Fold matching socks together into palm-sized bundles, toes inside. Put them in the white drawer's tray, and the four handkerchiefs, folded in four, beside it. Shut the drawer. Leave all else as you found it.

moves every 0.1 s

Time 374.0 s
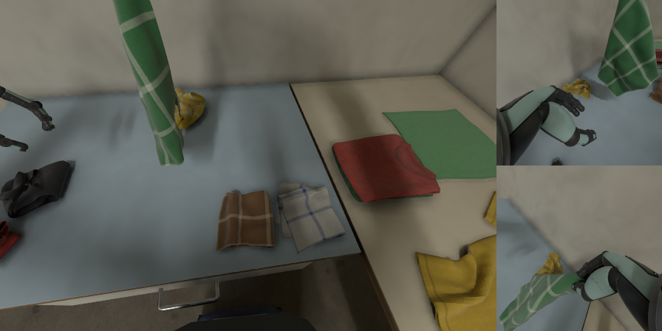C555 R468515320500600500483501599000t512540601i517544604m505545604e543488278 L412564310548586485470500404036t513485605i518437605m504436605e369523223 E495538

R504494502500504500500
R503497501500502500500
R501498499
hold
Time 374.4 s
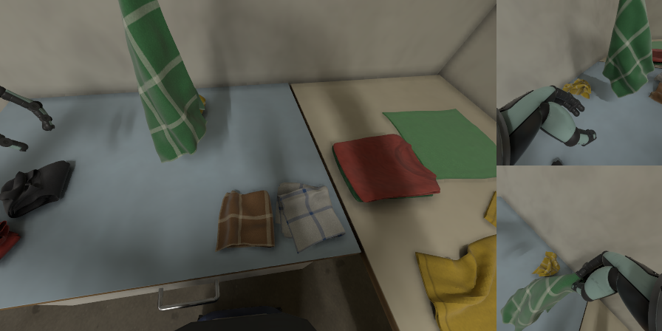C555 R469513321500600500486500599000t512540601i518544604m505545604e543487278 L412564310548586485470500404036t513485605i518437605m504436605e369523223 E495538

hold
hold
hold
hold
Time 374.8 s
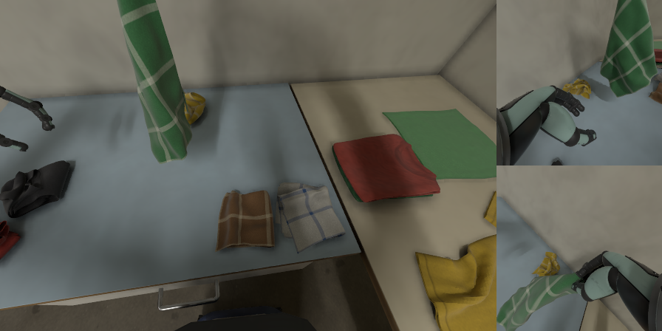C555 R469513321500600500486500599000t512540601i518544604m505545604e543487278 L412564310548586485470500404036t513485605i518437605m504436605e369523223 E495538

hold
hold
hold
hold
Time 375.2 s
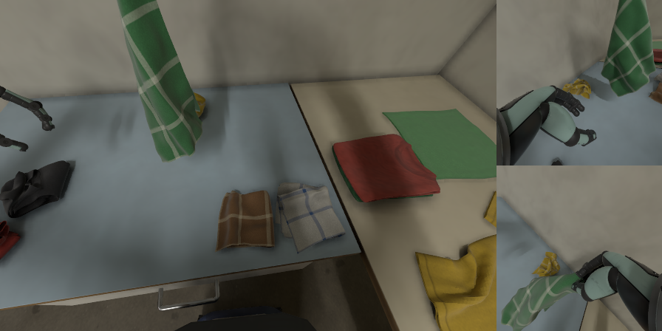C555 R469513321500600500486500599000t512540601i518544604m505545604e543487278 L412564310548586485470500404036t513485605i518437605m504436605e369523223 E495538

hold
hold
hold
hold
